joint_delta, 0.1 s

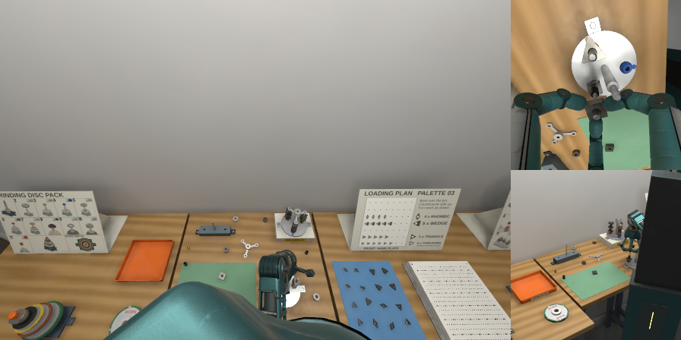R joints -47 -14 119 -25 -78 -137, 285 163 931, -5 0 -100, -100 -6 5, 25, tips 0 -23 136, 18 10 136, -17 10 136. Torso joints 833. Base. Head 50 46. Camera 82 61 1729, 45 53 -72, 76 -65 0

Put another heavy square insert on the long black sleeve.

R500495458494543522485t500505498i494494495m506494495 B500500500 E500500
